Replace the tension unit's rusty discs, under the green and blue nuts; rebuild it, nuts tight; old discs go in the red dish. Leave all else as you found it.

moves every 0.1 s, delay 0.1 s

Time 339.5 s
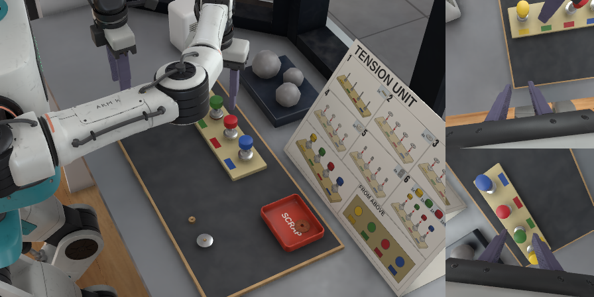C547 R501746517501600500410500544061e487671444 L447736520500600500546500411042e415661588

R500500500500558501500
R500500500499558500500
R500500500499558500500
R500500500500558500500
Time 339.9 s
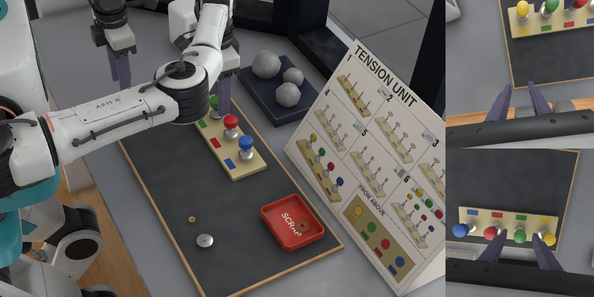C547 R501746517500600500479500598061e487671444 L447736520500600500546500411042e415661588

R500500500500558500500
R500500500499558501464e499495501
R500500500499558501500 Le499497501
R500499500499554500500
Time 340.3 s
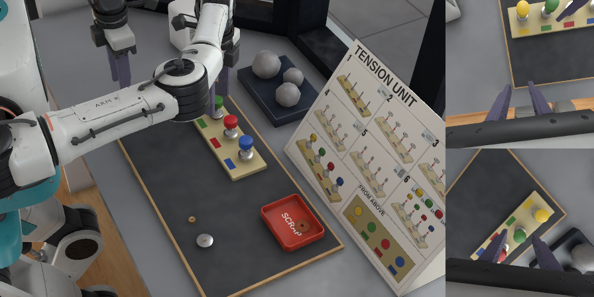C547 R501746517500600500563500578061e486669444 L447736520500600500546500411042e415661588

R500500500500533500500
R500500500500511500500
R500500500500502500500
hold
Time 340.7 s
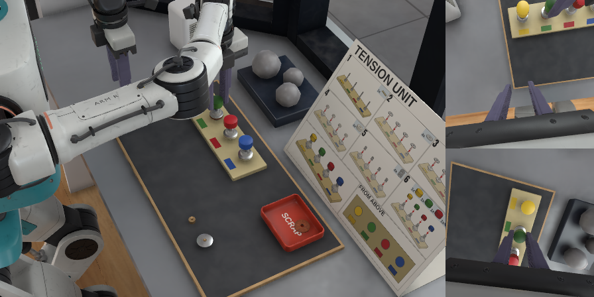C547 R501746517500600500583500555029e486669444 L447736520500600500546500411042e415660588

hold
R500500500500500500496
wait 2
R500500500500475500500
R500500500501450500500
R500500500501443500500
R500500500501443499500
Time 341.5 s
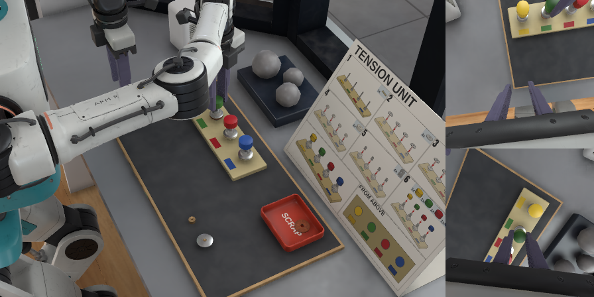C547 R501746517500600500548500588029e487669444 L447736520500600500546500411042e415660588

R500500500501443499500
R500500500500443500500
R500500500500442500500
R500500500501442500500
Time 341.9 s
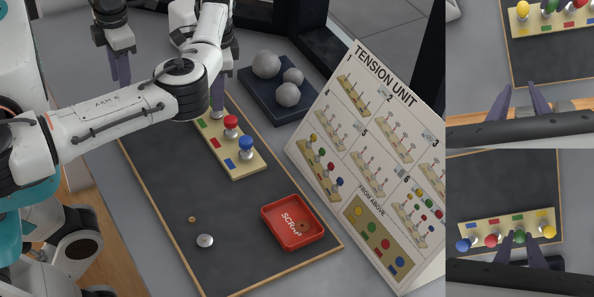C547 R501746517500600500462500593029e486670445 L447736520500600500546500411042e415660588

R500500500501443500500
R500500499501443500500
R500500499501442500500
R500500499500442500500
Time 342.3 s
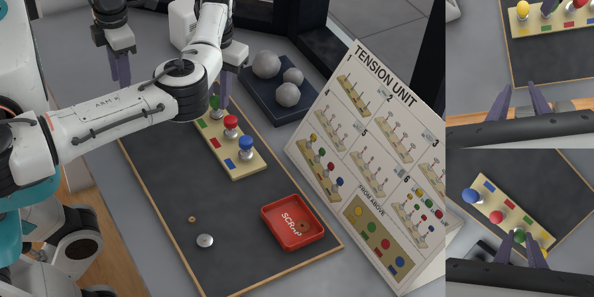C547 R501746518501600500404500529029e487670444 L447736520500600500546500411042e415660588

R500500499500443500500
R501500499500443500500
R501500499500442500500
R501500499500442500500
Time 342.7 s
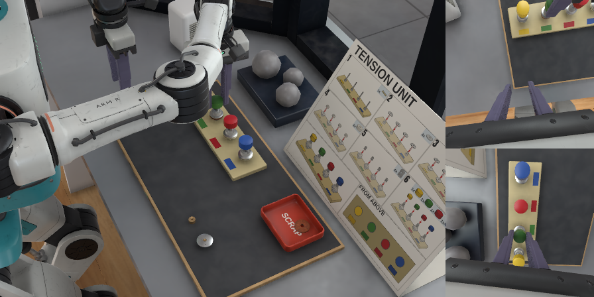C547 R500746518500600500417500444029e486671444 L447736520500600500546500411042e415660588

R501500499501443500500
R501500499501443499500
R501500500501442499500
R501500500500442499500
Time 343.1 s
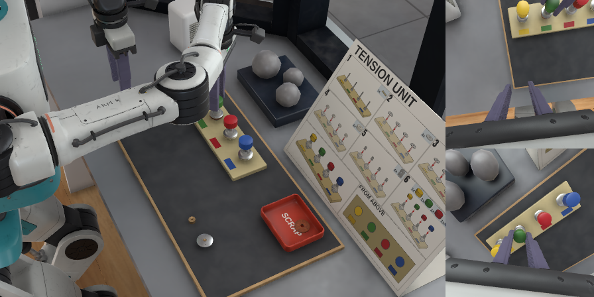C547 R500746517500600500491500400029e487671444 L447736520500600500546500411042e415660588

R501500500500443499500
R501500500501443500500
R501500500501442500500
R501500500501446499533
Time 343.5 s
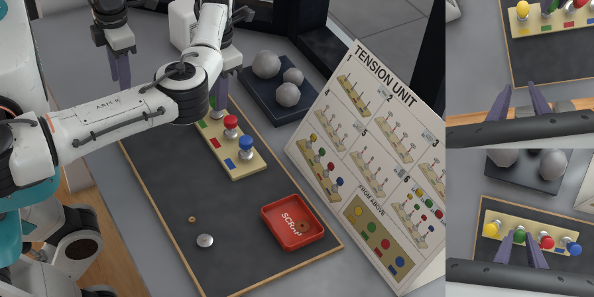C547 R500746517500600500572500430029e487671444 L447736520500600500546500411042e415660588

R501500500501466499500
R501500500500492500500
R501500500500523500500
R500500500500547500500
